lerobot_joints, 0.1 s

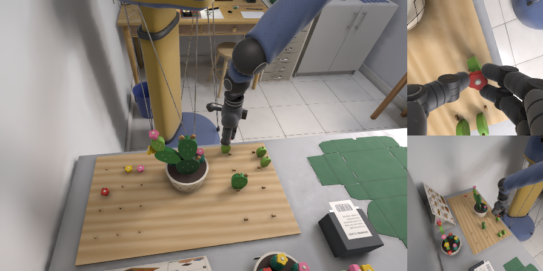R joints 97 13 137 125 46 -18 52, 369 -559 101, 1 4 -100, -1 100 4, 12, tips 0 -18 176, 15 17 177, -15 17 177. Torso joints 892. Base. Camera 411 -1127 740, -15 65 -75, 96 28 4
{"j1.pos": 97.5, "j2.pos": 13.2, "j3.pos": 136.9, "j4.pos": 124.8, "j5.pos": 46.0, "j6.pos": -18.3, "j7.pos": 51.8, "grip.pos": 8, "thumb_x.pos": 0.0, "thumb_y.pos": -17.8, "thumb_z.pos": 175.6, "index_x.pos": 15.2, "index_y.pos": 17.3, "index_z.pos": 176.9, "middle_x.pos": -15.2, "middle_y.pos": 17.0, "middle_z.pos": 177.2, "t1.pos": 891.7, "forward.pos": 0.0, "left.pos": 0.0, "turn_left.pos": 0.0}

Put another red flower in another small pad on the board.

{"j1.pos": 96.1, "j2.pos": 11.7, "j3.pos": 135.6, "j4.pos": 124.7, "j5.pos": 48.2, "j6.pos": -18.6, "j7.pos": 52.1, "grip.pos": 0, "thumb_x.pos": 0.0, "thumb_y.pos": 0.0, "thumb_z.pos": 168.1, "index_x.pos": 15.2, "index_y.pos": 3.3, "index_z.pos": 171.5, "middle_x.pos": -15.2, "middle_y.pos": 1.5, "middle_z.pos": 170.7, "t1.pos": 889.2, "forward.pos": 0.0, "left.pos": 0.0, "turn_left.pos": 0.0}
